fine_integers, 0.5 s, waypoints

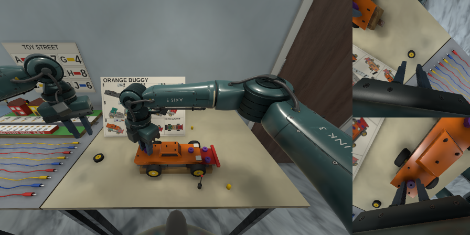R 405 110 91, 0 0 -100, -59 -80 0, 26. L 419 320 159, 0 0 -100, -44 90 0, 27. Base. Head 0 35. Camera 117 0 434, 82 0 -57, 0 -100 0
40489,10973,9113,29836,-9810,-31,2570,41896,32048,15927,7138,-30572,7,2663,0,0,0,9,6097

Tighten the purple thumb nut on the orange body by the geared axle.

40483,10977,9129,30172,8663,-43,2570,41904,32040,15950,7137,-30571,7,2663,-4,-1,0,38,6104
